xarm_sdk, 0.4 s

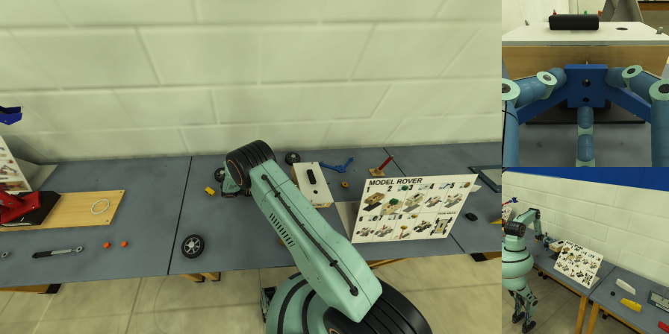R 437 20 118, -2 -100 -2, -87 3 -50, 43, tips 0 -29 146, 26 16 146, -25 14 146. Base. Camera 43 205 767, 62 -4 -78, -7 -100 0
arm.set_servo_cartesian([436.5, 19.9, 118.2, -92.4, -59.9, -179.0])
arm.set_gripper_position(258)
arm.move_thumb(0.0, -29.3, 146.3)
arm.move_index(26.2, 15.5, 146.1)
arm.move_middle(-24.9, 14.4, 145.7)
base.move(0.0, 0.0, 0.0)

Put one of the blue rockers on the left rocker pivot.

arm.set_servo_cartesian([436.2, 14.4, 118.2, -91.0, -60.0, -180.5])
arm.set_gripper_position(171)
arm.move_thumb(0.0, -21.3, 143.8)
arm.move_index(16.5, 9.8, 142.5)
arm.move_middle(-16.6, 9.6, 143.0)
base.move(-0.1, -0.1, 0.0)
